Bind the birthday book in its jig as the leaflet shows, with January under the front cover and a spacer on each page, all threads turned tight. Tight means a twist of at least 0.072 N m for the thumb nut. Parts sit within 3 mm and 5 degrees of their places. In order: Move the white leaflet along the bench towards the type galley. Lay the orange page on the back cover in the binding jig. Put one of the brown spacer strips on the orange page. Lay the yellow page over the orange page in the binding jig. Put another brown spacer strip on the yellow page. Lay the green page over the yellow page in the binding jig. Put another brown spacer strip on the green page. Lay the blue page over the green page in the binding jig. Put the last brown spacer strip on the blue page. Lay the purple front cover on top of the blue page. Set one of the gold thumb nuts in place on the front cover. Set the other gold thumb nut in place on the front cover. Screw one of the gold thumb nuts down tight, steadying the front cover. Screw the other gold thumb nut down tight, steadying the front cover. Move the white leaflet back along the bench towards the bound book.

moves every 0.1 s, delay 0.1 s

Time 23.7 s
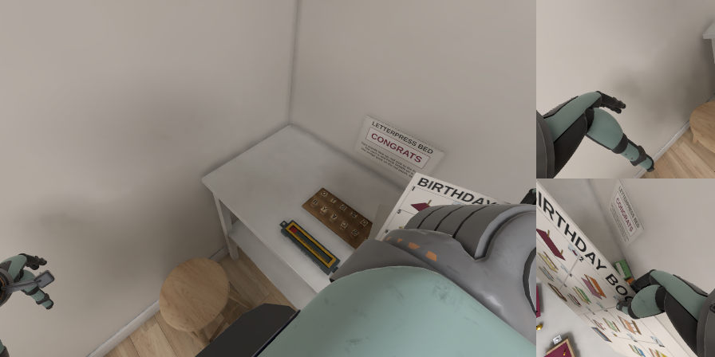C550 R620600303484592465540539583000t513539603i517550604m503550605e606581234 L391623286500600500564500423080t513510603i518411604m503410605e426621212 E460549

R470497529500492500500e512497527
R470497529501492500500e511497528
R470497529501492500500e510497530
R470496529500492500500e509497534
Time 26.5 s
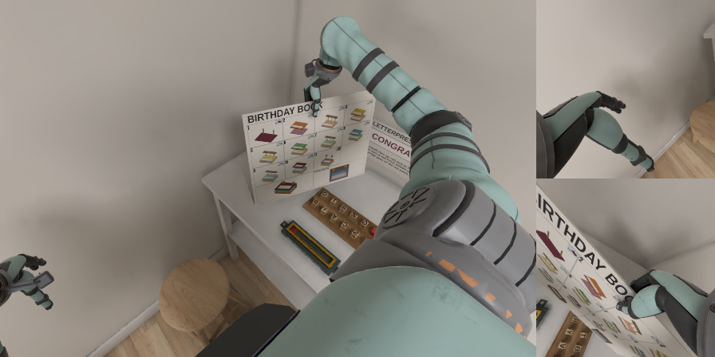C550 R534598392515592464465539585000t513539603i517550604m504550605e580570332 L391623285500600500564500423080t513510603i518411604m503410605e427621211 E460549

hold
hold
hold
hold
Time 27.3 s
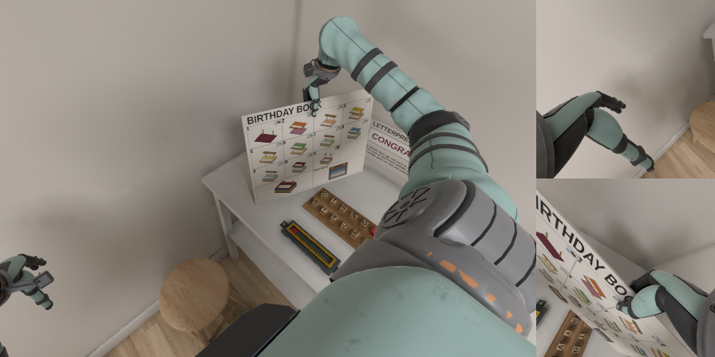C550 R534599392515592464465539585000t513539603i517550604m504550605e580570333 L391623286500600500564500423080t513510603i518411604m503410605e427621211 E460549

hold
R488498511500497500500
R476500522500494500500
R475506522500494500500
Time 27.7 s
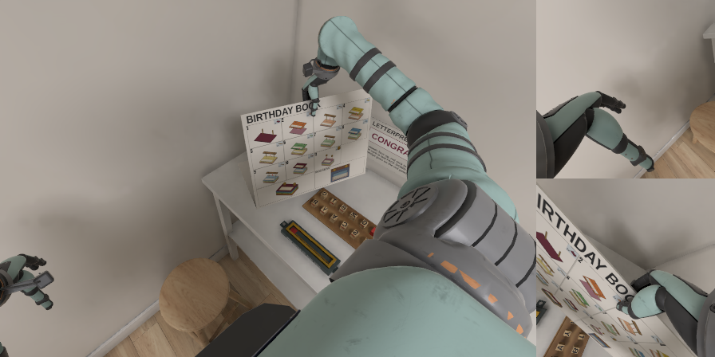C550 R531599396516592464462539584000t513540603i517550605m504550605e572571337 L391623286500600500564500423080t513510603i518411604m503410605e426621212 E460549

R481512516500495500500
R489515509501497500500
R496516502
R499516499501499500500
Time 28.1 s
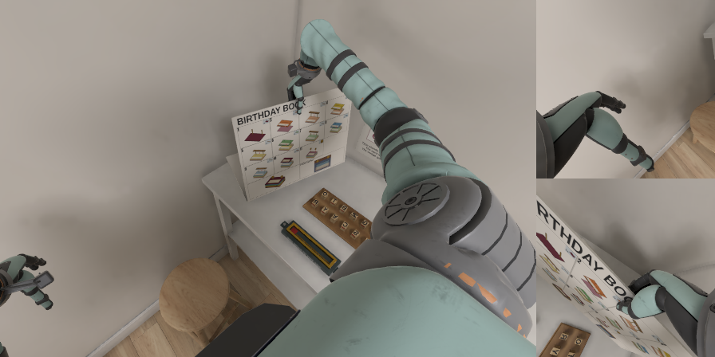C550 R525605402518592465457539581000t513539603i517550605m504551605e565574338 L391623285500600500564500423080t513510603i518411604m503410605e427622211 E460549

R500515498
R500515498
R499514499
R499511499
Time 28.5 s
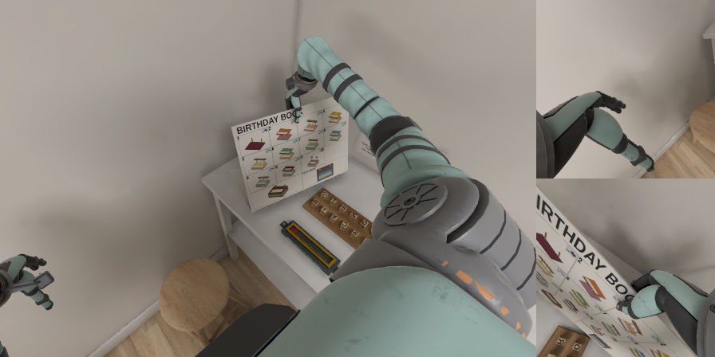C550 R524613402518592465457539581000t513539603i517550605m504550605e564578338 L391623286500600500564500423080t513510603i518411604m503410605e427622211 E460549

R499508499e496508498
R498506501
R497505504
R495503507
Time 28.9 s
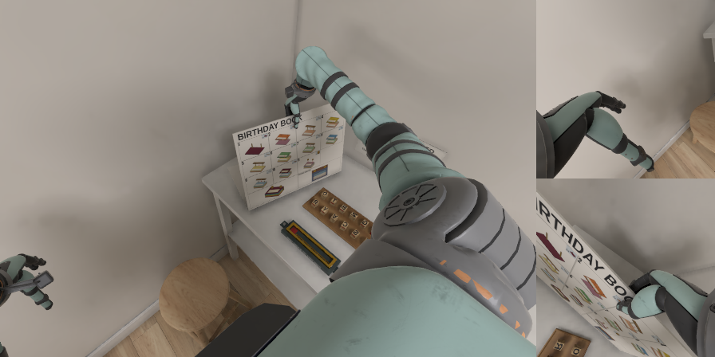C550 R524618403518592465457539581000t513539603i517550605m504550605e562580337 L391623286500600500564500423080t513510603i518411604m503410605e427621211 E460549

R493502509
R493503510
R493503510
R494502510
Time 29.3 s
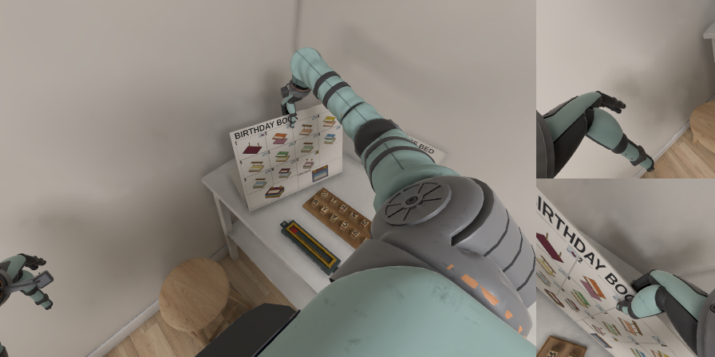C550 R521620408518592465457539581000t513539603i517550605m504550605e554578340 L391623286500600500564500423080t513510603i518411604m503410605e427621211 E460549

R494503509
R495502508
R495502507
R495502507
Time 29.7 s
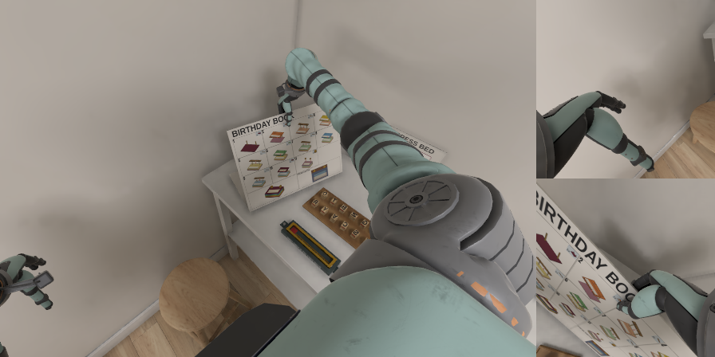C550 R519623413518592465457539581000t513540603i517550605m504550605e547575342 L391623285500600500564500423080t513510603i518411604m503410605e427621211 E460549

R496501505t501512494i500492497m500496498
R497499502t500504498i500497499m500498499
Rt500499500i500501500m500501500
Rt500498500i500501500m500501500
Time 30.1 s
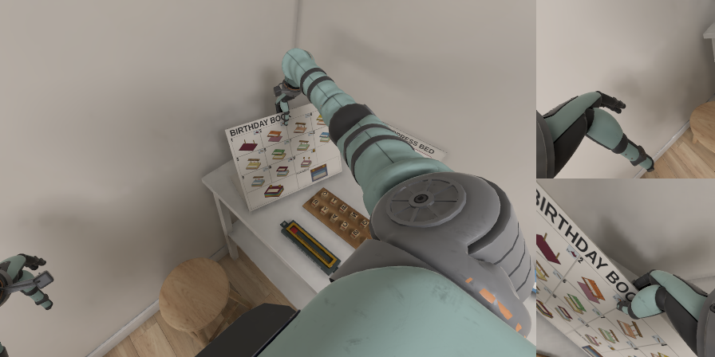C550 R517624416519592465456539581000t512539603i518551605m504551605e543573343 L391623285500600500564500423080t513510603i518411604m503410605e427621211 E460549

Rt500498500i500502500m500502500
Rt500498500i500502500m500502500
Rt500492501i500506500m500506500
R500498498t500483501i500513500m500513500
Rt500479501i500519499m500517499
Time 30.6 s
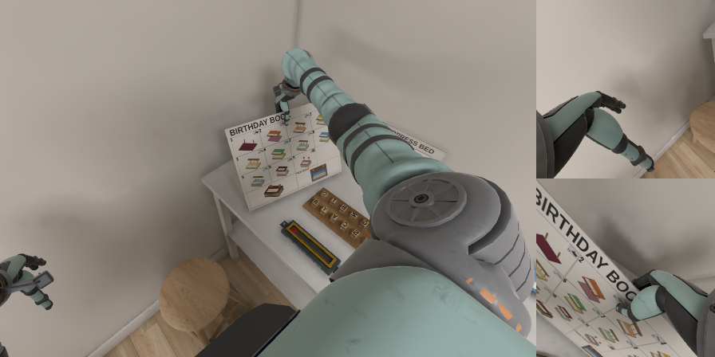C550 R517624416519592466457539581010t512534603i518556605m504556605e543573343 L391623286500600500564500423080t513510603i518411604m503410605e427621211 E460549

Rt500483501i500512500m500512500
Rt500489500i500504500m500503500
Ri500496500m500497500
R500497498t500495500i500497500m500498500
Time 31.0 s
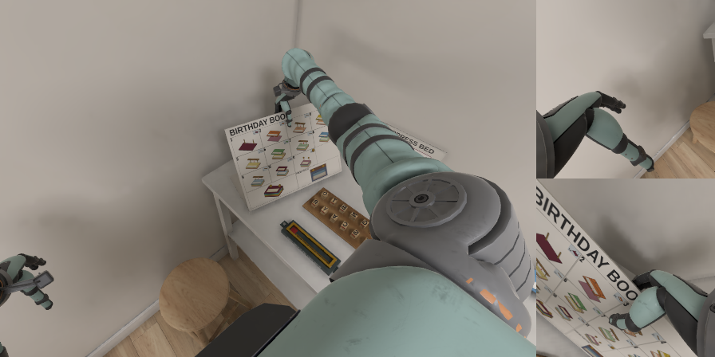C550 R517624416519592466457539581041t512515604i518569605m504569605e543573343 L391623286500600500564500423080t513510603i518411604m503410605e427621212 E460549

R499490500t500491500i500504500m500505500
R497482503t500491500i500507500m500507500
R496477505
R495474505i500503500
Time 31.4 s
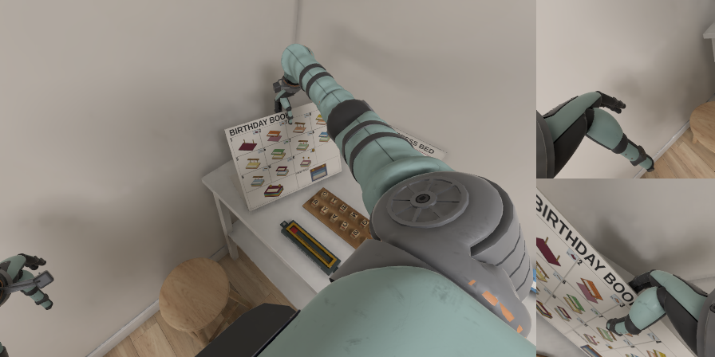C550 R517620417518592466456539581050t512508604i518571605m504571605e541570344 L391623286500600500564500423080t513510603i518411604m503410605e427621211 E460549

R495473506
R496474505
R497477502
R499486499
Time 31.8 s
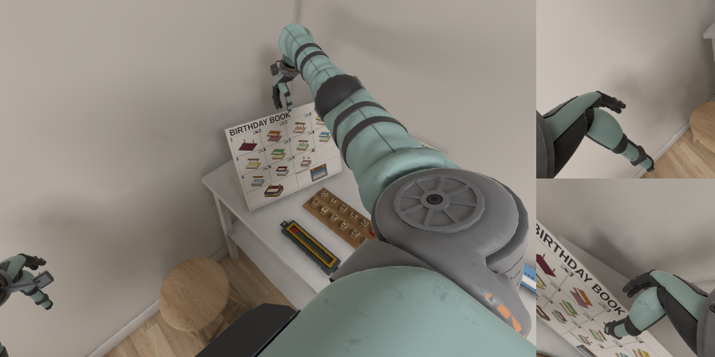C550 R515609421518592465456539581056t512505604i518574605m504574605e532556346 L391623286500600500564500423080t513510603i518411604m503410605e427621211 E460549

hold
hold
hold
hold
